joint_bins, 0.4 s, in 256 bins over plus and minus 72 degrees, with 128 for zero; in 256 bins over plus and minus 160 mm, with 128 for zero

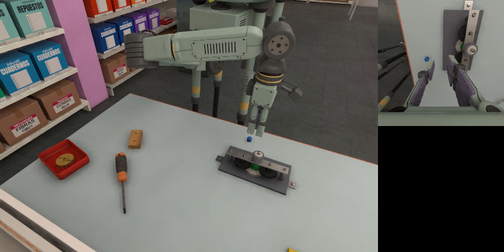R joints 11 108 -70 116 -65 98 13, 471 314 111, 0 1 -100, 99 13 1, 29. Torso joints 597. Base. Camera 1002 440 520, -64 -45 -63, -57 82 0

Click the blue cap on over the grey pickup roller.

132 124 123 149 123 118 141 62 128 128 128 128
